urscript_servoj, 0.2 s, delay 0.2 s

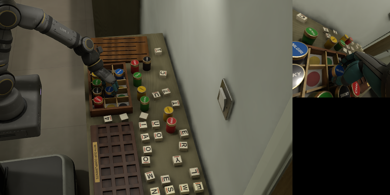R joints -39 16 -24 122 -50 34 103, 467 31 62, 1 0 -100, 70 -71 0, 34, tips 13 15 105, 18 61 105, 4 61 106. Torso joints 489. Base. Camera 409 -987 1139, 14 66 -74, 98 -17 3
servoj([-0.6786, 0.2821, -0.4168, 2.1317, -0.8710, 0.6019, 1.7923])
rq_move(149)
set_thumb([0.013, 0.015, 0.105])
set_index([0.018, 0.061, 0.105])
set_middle([0.004, 0.061, 0.106])
set_torso([0.489])
set_base([0.000, 0.000, 0.0000])

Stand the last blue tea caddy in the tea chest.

servoj([-0.6787, 0.2654, -0.4151, 2.1292, -0.8655, 0.6165, 1.7786])
rq_move(123)
set_thumb([0.013, 0.010, 0.105])
set_index([0.018, 0.067, 0.105])
set_middle([0.004, 0.066, 0.106])
